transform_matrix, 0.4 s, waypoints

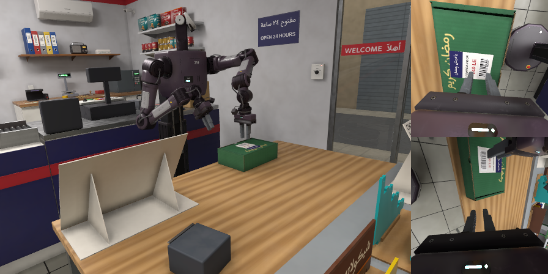R 406 -124 187, 57 -2 -82, 82 -2 57, 16. L 524 12 128, 0 0 -100, -100 2 0, 28. Base. Camera 1405 -1052 493, -72 64 -25, 67 74 -5
right matrix: 0.023 0.821 0.570 0.406 1.000 -0.016 -0.017 -0.124 -0.005 0.571 -0.821 0.187; gripper: 0.016
left matrix: -0.021 -1.000 0.004 0.524 -1.000 0.021 0.004 0.012 -0.005 -0.004 -1.000 0.128; gripper: 0.028
base: 0.000 0.000 0.000

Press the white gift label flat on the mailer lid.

right matrix: 0.024 0.819 0.573 0.405 1.000 -0.016 -0.020 -0.123 -0.007 0.574 -0.819 0.187
left matrix: -0.020 -1.000 0.000 0.493 -1.000 0.020 0.006 0.091 -0.006 0.001 -1.000 0.173; gripper: 0.059
